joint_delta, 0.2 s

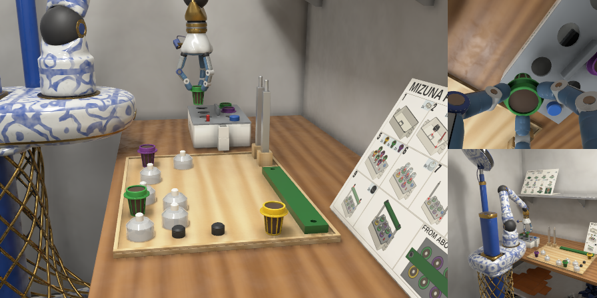R joints -66 28 -62 125 35 46 -24, 409 87 179, 0 -1 -100, 99 10 0, 35, tips 0 -23 146, 23 14 147, -23 13 147. Torso joints 585. Base. Camera 278 -1319 394, 14 95 -28, 99 -15 0

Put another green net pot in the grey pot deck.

R464542512446531533602485t500510497i485493494m515492493
